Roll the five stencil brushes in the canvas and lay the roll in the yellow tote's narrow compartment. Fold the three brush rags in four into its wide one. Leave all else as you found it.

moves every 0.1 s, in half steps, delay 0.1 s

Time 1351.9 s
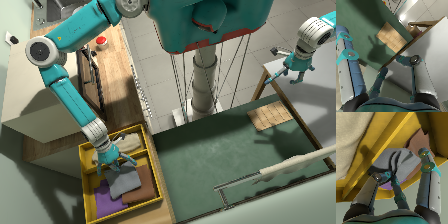C561 R421698295510590457521456413000t500492625i575500622m500503627r425500622e387608369 L597674374501600496474504597028t500521623i596500609m500479623r407500612e659624412

hold
hold
hold
R500498503
hold
R498498504
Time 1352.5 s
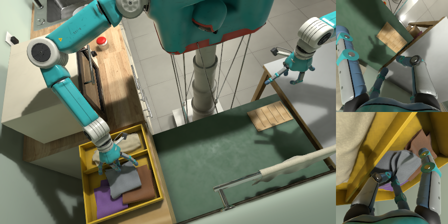C561 R421699296509590457519456412000t500492625i575500622m500503627r425500622e387608370 L597674374501600496474504597028t500521623i596500609m500479623r407500612e659624412

R498498507
R500496510503500500500
R500496510
hold
R498498504
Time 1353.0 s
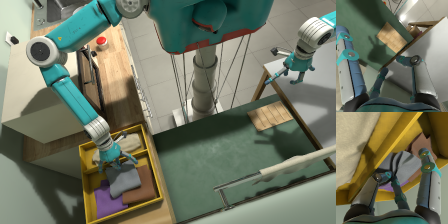C561 R421699298509591458519457412000t500492625i575500622m500503627r425500622e386608370 L597674374501600496474504597028t500521623i596500609m500479623r407500612e659624412

hold
hold
Rt500517489m500472482
Rt500494499m500504501
hold
Rt500494499m500504501
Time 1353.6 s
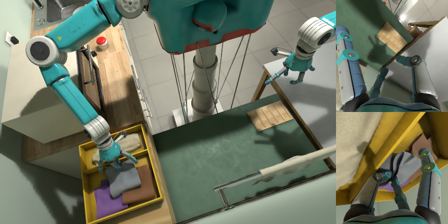C561 R421699298509591458519457412001t500490624i575500622m500504627r425500622e386607370 L597674374501600496474504597028t500521623i596500609m500479623r407500612e659624412

Rt500494499m500505501
Rm500505501
Rm500505501
Rt500499500m500505501
Rm500505501
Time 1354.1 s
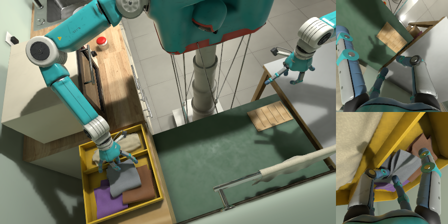C561 R421699298509591458519457412014t500483623i575500622m500510628r425500622e386607370 L597674374501600496474504597028t500521623i596500609m500479623r407500612e659624412

Rm500505501
Rm500505500
Rm500505500
Rm500505500
R498496504m500505500
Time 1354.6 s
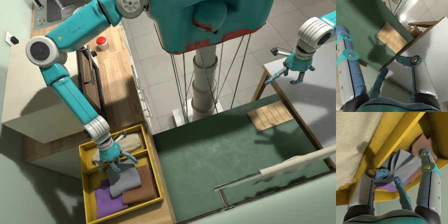C561 R421699298509591458519457412021t500483623i575500622m500517629r425500622e386607370 L597674374501600496474504597028t500521623i596500609m500479623r407500612e659624412

R499494508m500505500
R497492510m500505500
R497492510m500505500
R497488510m500505499
R497482510503500500500m500505499
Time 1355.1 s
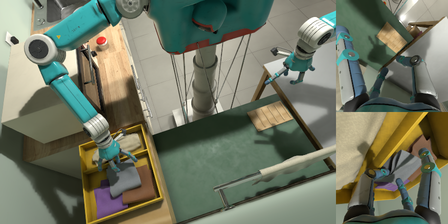C561 R420698300509591458519457412027t500483623i575500622m500523629r425500622e385605372 L597674374501600496474504597028t500521623i596500609m500479623r407500612e659624412

R498476507m500505499
R500472503503500500500m500505499
R496464495507500502500m500505499
R496458485510500503500m500505499
R496456478510500503500m500504499
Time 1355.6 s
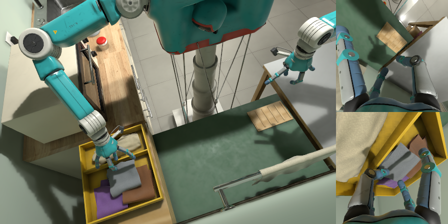C561 R419690300508592462520462410033t500483623i575500622m500529627r425500622e385599371 L597674374501600496474504597028t500521623i596500609m500479623r407500612e659624412

R493456475510500503500m500504499
R492458473511500501500m500504499
R494462472511500501500
R494466472511500501500m500501498
R494470472511500501500m500499498
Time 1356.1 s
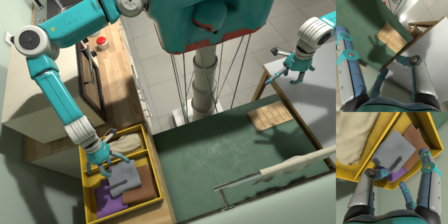C561 R418680293506596472520472406038t500483623i575500622m500535626r425500622e387597366 L597674374501600496474504597028t500521623i596500609m500479623r407500612e659624412

R494472472510500503500
R493476475510500503500m500498498
R495484486m500498499
hold
hold
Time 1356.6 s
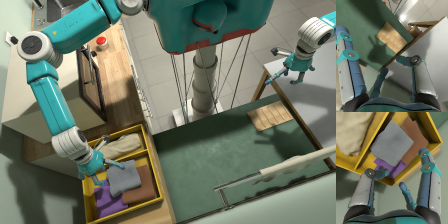C561 R416675287505598480521479404036t500483623i575500622m500532623r425500622e390598362 L597674374501600497474504597028t500521623i596500609m500479623r407500612e659624413

hold
R500498500e502484496
Re506472488
Re505474491
Re505476494 Le501496502
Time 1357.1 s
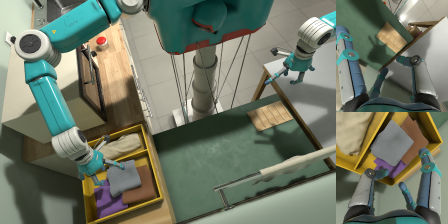C561 R416675287504598480520479404035t500483623i575500622m500532623r425500622e391594361 L597674374501600496474504597028t500521623i596500609m500479623r407500612e659624413

Re508478491
Re507480492
Re508476491
hold
hold
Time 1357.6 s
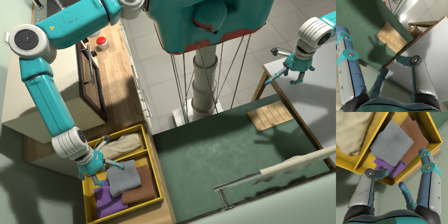C561 R416675287504598480520479404035t500483623i575500622m500532623r425500622e392588358 L597674374501600496474504597028t500521623i596500609m500479623r407500612e659624412

hold
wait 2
Rt500492500
Rt500484503
Rt500484504
Rt500483503
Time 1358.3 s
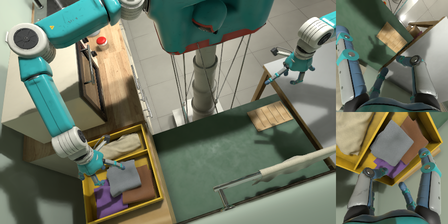C561 R416675287504598480520479404045t500473624i575500622m500532623r425500622e392588358 L597674374501600496474504597028t500521623i596500609m500479623r407500612e659624412

Rt500483501
Rt500483500
Rt500483499
Rt500486499
Rt500489499
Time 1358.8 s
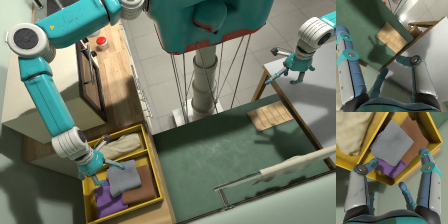C561 R416675287504598480520479404070t500449626i575500622m500532623r425500622e392588358 L597674374501600496474504597028t500521623i596500609m500479623r407500612e659624412

Rt500492499
Rt500494499
Rt500495499
R497498500t500496500
R487500490494500499500t500497500
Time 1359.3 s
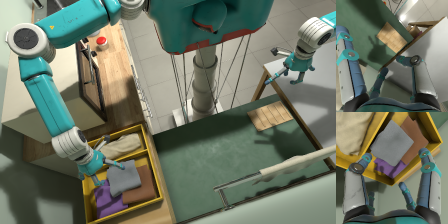C561 R416675287504598480520479404081t500437625i575500622m500532623r425500622e392588358 L597674374501600496474504597028t500521623i596500609m500479623r407500612e659624412

R478504479490500497500t500497500
R474508472489498499500t500496499
R472510471488498497500t500496499
R471510469486498495500t500496499
R468510469485498497500t500497499
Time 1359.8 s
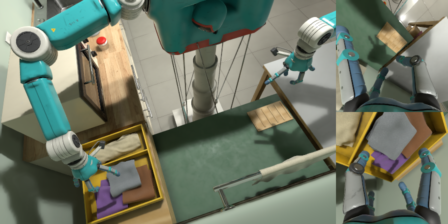C561 R410677280507595471521470407087t500431624i575500622m500532623r425500622e392592358 L597674374501600496474504597028t500521623i596500609m500479623r407500612e659624412

R470512468483498498500t500497499
R471516469483498498500t500497499
R475518471484498495500
R476520473485498497500
R479522476488500497500
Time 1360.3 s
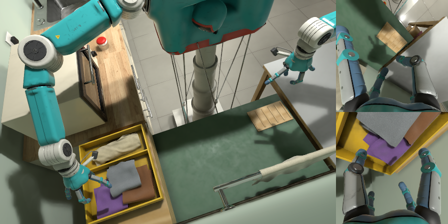C561 R402682271511590457522456413091t500427623i575500622m500532623r425500622e394600357 L597674374501600496474504597028t500521623i596500609m500479623r407500612e659624412

R482522476490500497500
R483524481492500499500
R485524481494498499500
R488522484494498499500
R490522490494500499500
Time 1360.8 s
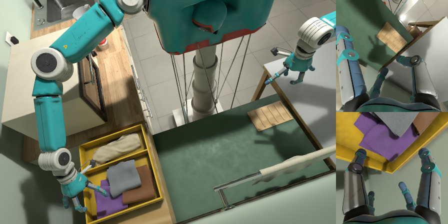C561 R398689264513586451522449417091t500427623i575500622m500532623r425500622e397610354 L597674374501600496474504597028t500521623i596500609m500479623r407500612e659624412

R493520491494500499500
R494520492494500499500
R498518494494500499500
R498516497
R500508500497500500500
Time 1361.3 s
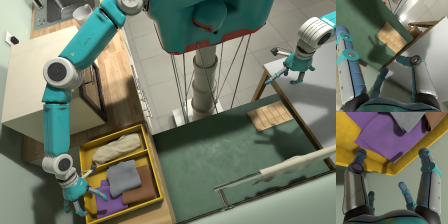C561 R396695262514583446521445420091t500427623i575500622m500532623r425500622e401617353 L597674374501600496474504597028t500521623i596500609m500479623r407500612e659624412

hold
hold
hold
R501502502
R505506504
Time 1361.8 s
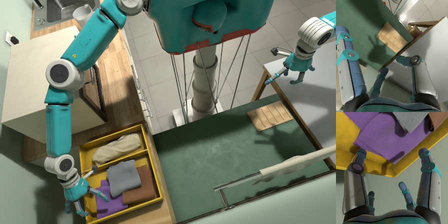C561 R396696262514583446521444420091t500427623i575500622m500532623r425500622e401618353 L597674374501600496474504597028t500521623i596500609m500479623r407500612e659624412

R506510505499500498500
R505510504
R502510503497500500500
R500510503
R500508503
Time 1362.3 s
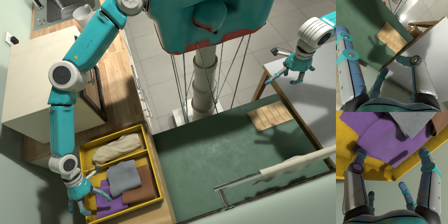C561 R397700262515582444521442421091t500427623i575500622m500532623r425500622e402620354 L597674374501600496474504597028t500521623i596500609m500479623r407500612e659624412

R501506502
R501508502
hold
R500508500
hold
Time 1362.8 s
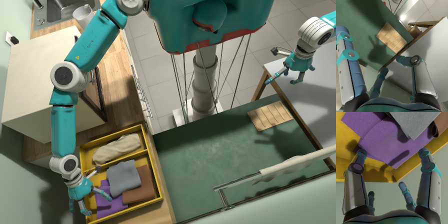C561 R397700262515582445521443420090t500428623i575500622m500532623r425500622e403621353 L597674374501600496474504597028t500521623i596500609m500479623r407500612e659624412

R501508502
hold
hold
R502506503t500499500
R504504505e495496504
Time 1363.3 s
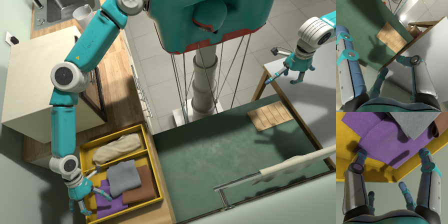C561 R397700262514583445521444420090t500428623i575500622m500532623r425500622e402621353 L597674374501600496474504597028t500521623i596500609m500479623r407500612e659624412

R503504508
R505502509
R506504511
R506504511
R505504514
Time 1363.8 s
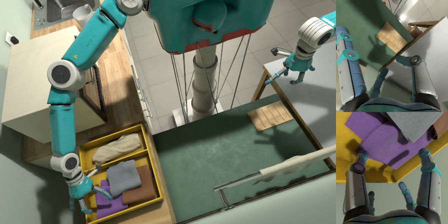C561 R398700264514582445522443421088t500431624i575500622m500532623r425500622e400619355 L597674374501600496474504597028t500521623i596500609m500479623r407500612e659624412

R507504515
R507504515
R504504515
R504502515
R504502515
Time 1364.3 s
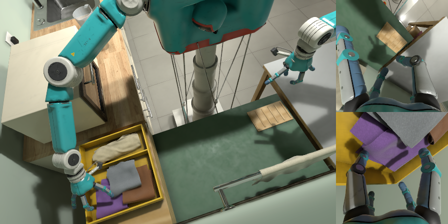C561 R399700267515582444521442421087t500431625i575500622m500532623r425500622e398616357 L597674374501600496474504597028t500521623i596500609m500479623r407500612e659624412

R503502513
R503504510
hold
hold
R500500503
R498498501
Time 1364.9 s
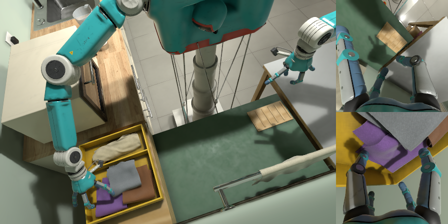C561 R399700268515582444522443421087t500431625i575500622m500532623r425500622e397616357 L597674374501600496474504597028t500521623i596500609m500479623r407500612e659624412

R496494498
R494490499
R497486500
R498480501500500500500
R500476503503500500500
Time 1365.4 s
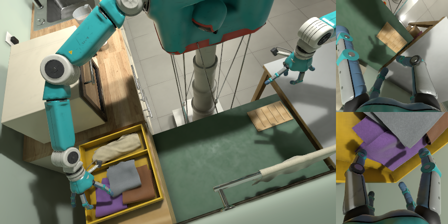C561 R399698267515582445521443421091t500427623i575500622m500532623r425500622e396614357 L597674374501600496474504597028t500521623i596500609m500479623r407500612e659624412

R502472509507500502500
R503466518510500503500
R504460528511500501500
R504458532512500503500
R506458531512500503500
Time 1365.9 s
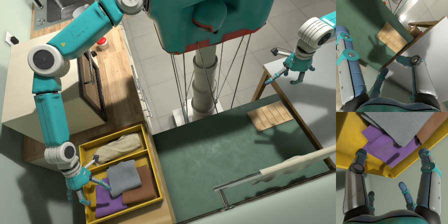C561 R399689273513587452522451416091t500427623i575500622m500532623r425500622e392602359 L597674374501600496474504597028t500521623i596500609m500479623r407500612e659624412

R511460527512500503500e491456507
R511462524512500503500e494460502
R513466520512500503500e498468504
R516468521512500503500e498474504
R515468519510498503500e498474504
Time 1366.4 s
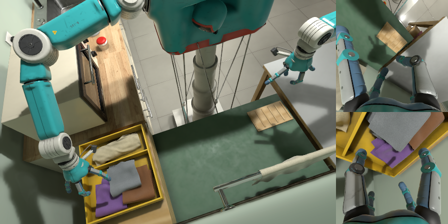C561 R403679279510592463523461411091t500427623i575500622m500532623r425500622e391592361 L597674374501600496474504597028t500521623i596500609m500479623r407500612e659624412

R513474517510498503500
R510482510
hold
hold
hold
R499512493496500498500
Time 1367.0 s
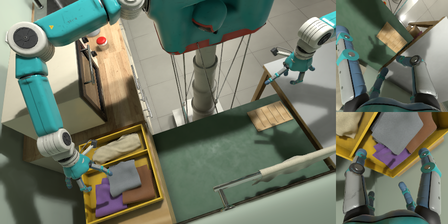C561 R405676281509594467525466409091t500427623i575500622m500532623r425500622e390589361 L597674374501600497474504597028t500521623i596500609m500479623r407500612e659624412

R499524486490500497500
R498530484488500497500
R497528482488500497500
R498530481486500495500
R499532483484500495500
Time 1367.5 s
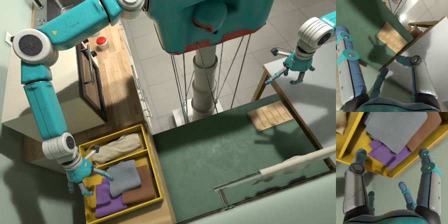C561 R404683277511590458524457413091t500427623i575500622m500532623r425500622e392596359 L597674374501600496474504597028t500521623i596500609m500479623r407500612e659624412

R497532487482502496500
R497532490482502496500
R499530496486500495500
R500528500490500497500
R501526502
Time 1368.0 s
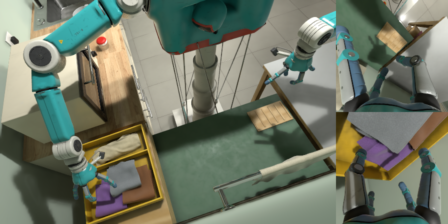C561 R404692273515583446521444420091t500427623i575500622m500532623r425500622e392604359 L597674374501600496474504597028t500521623i596500609m500479623r407500612e659624412

R501524502
R503520500
R501514502
R501510502
R501508502
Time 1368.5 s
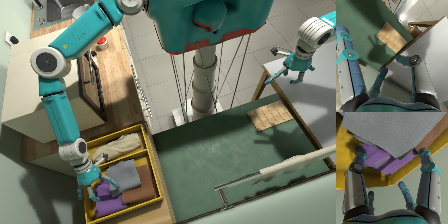C561 R405699273515582445521443421091t500427623i575500622m500532623r425500622e394609359 L597674374501600496474504597028t500521623i596500609m500479623r407500612e659624412

R501506502
R501504502
R501504502
hold
hold
